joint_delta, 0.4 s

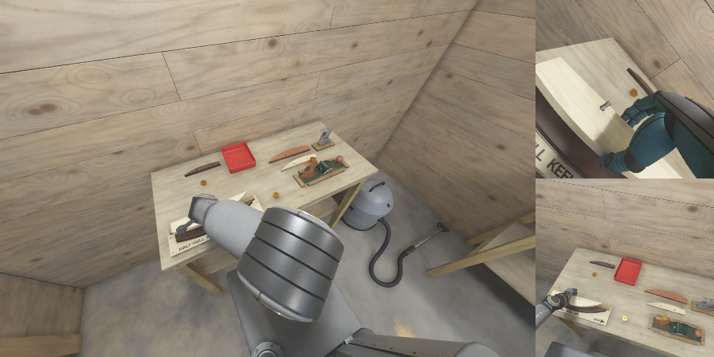R joints 56 -16 90 136 -21 14 56, 381 184 978, 0 0 -100, 100 2 0, 45, tips 12 8 105, 18 65 105, 4 65 104. Torso joints 587. Base. Camera 7 126 1554, 57 -28 -77, -44 -90 0

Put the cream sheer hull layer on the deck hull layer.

R657450663510527430511485t500520497i500489498m500492498
